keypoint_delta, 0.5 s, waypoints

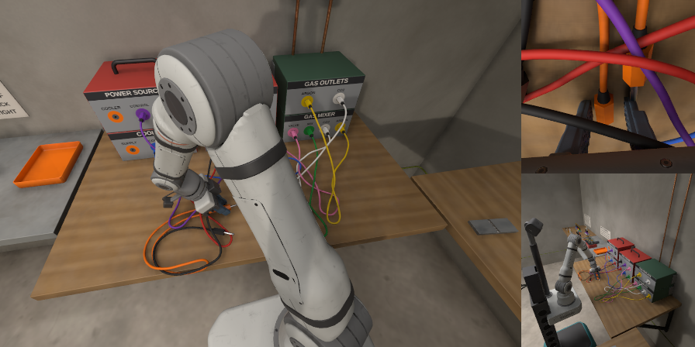R -113 607 431, 46 87 18, -35 0 94, 31. Base. Head -15 47. Camera 624, 0 73 69, 100 0 0

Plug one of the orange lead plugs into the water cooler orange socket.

R500500501490499528511500470 B500500500 E502499
